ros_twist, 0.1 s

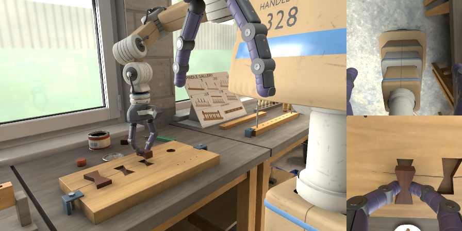R 188 -460 75, -1 0 -100, 99 17 -1, 6, tips 0 -11 145, 0 11 146. L 283 -27 316, 0 0 -100, 0 -100 0, 126, tips 0 75 146, 0 -74 147. Base. Camera 480 197 338, -51 -83 -22, -85 53 -4

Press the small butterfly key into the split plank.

right_twist: {linear: {x: 0.002, y: 0.008, z: -0.047}, angular: {x: 0.00, y: 0.00, z: 0.00}}
right_gripper: {position: 0.000}
right_thumb: {thumb_x: 0.000, thumb_y: 0.000, thumb_z: 0.000}
right_index: {index_x: 0.000, index_y: 0.000, index_z: 0.000}
left_twist: {linear: {x: 0.004, y: 0.000, z: -0.001}, angular: {x: 0.00, y: 0.00, z: 0.00}}
left_gripper: {position: 0.126}
left_thumb: {thumb_x: 0.000, thumb_y: 0.000, thumb_z: 0.000}
left_index: {index_x: 0.000, index_y: 0.000, index_z: 0.000}
cmd_vel: {linear: {x: 0.000, y: 0.000}, angular: {z: 0.00}}
